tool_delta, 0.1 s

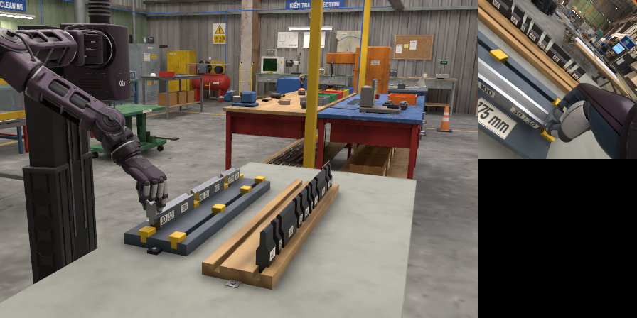R -182 321 938, 2 100 2, 92 -2 -40, 12, tips 12 21 104, 12 55 106, 5 38 52, -9 36 47, -18 35 43. Base. Camera 404, 0 22 98, 100 -2 0

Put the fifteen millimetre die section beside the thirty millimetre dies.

R500500504500500500488t502515496i502484495r500499500l500500500 B500500500
